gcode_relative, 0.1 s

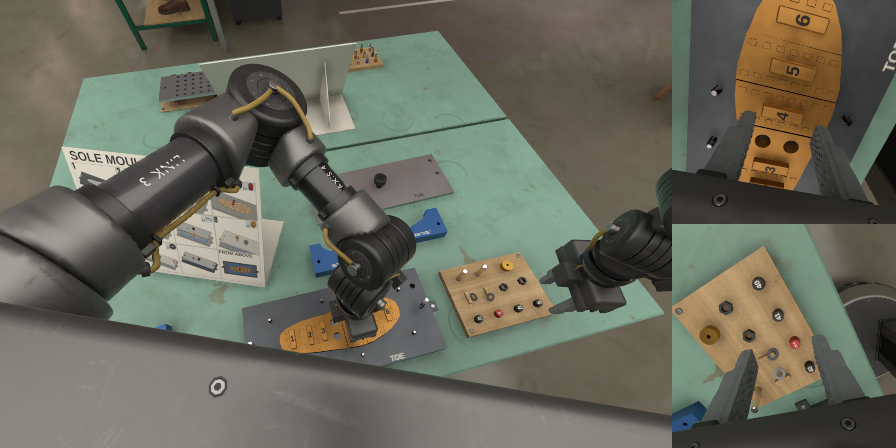R 371 -374 946, 0 0 -100, -100 -10 1, 48. L 282 0 876, 0 0 -100, -92 -40 0, 48. Base. Head 9 59. Camera 121 9 1516, 51 8 -85, 15 -99 0

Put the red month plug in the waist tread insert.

T1 G91 G1 X0.1 Y0.4 Z-0.2
M100 (base) -18.0 -0.3 2.2
